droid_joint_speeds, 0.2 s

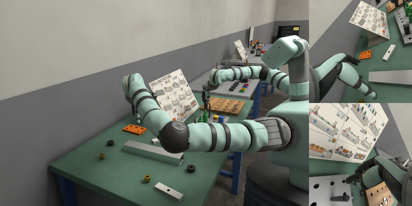R joints 102 55 -76 97 98 -110 127, 608 -154 114, 0 -1 -100, 89 -45 0, 15, tips 13 24 104, 21 51 105, 6 52 105. L joints 74 89 -39 86 129 -86 13, 570 393 194, 0 0 -100, -87 50 0, 81, tips 13 10 103, 18 -89 104, 3 -90 105. Torso joints 174. Base. Camera -171 914 589, 72 -61 -34, -66 -75 -4

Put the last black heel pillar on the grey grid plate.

[0.07, -0.31, -0.12, -0.02, 0.03, -0.09, 0.35, 0.99, 0.000, 0.000, 0.000, 0.000, 0.000, 0.000, 0.000, 0.000, 0.000, 0.01, 0.00, 0.00, 0.00, 0.00, 0.00, 0.01, 0.00, 0.000, 0.000, 0.000, 0.000, 0.000, 0.000, 0.000, 0.000, 0.000, 0.000, 0.000, 0.000, 0.00]
